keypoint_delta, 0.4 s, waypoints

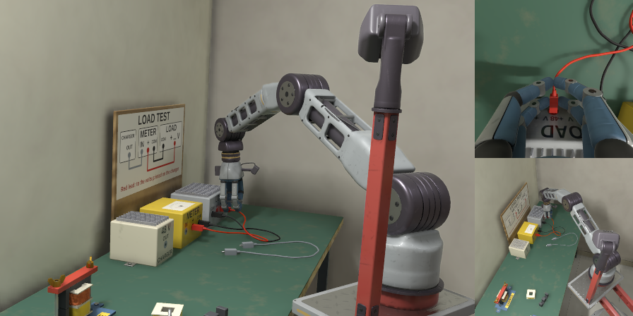R 9 439 1767, 9 100 -2, -24 0 -97, 0, tips 18 -7 145, 18 6 145, -18 12 146, -18 -14 145. Base. Camera 492, 1 16 99, 100 -6 0

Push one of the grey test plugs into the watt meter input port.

R503485496507500528493500472t500485502i500516502m500510501r500491501 B500500500
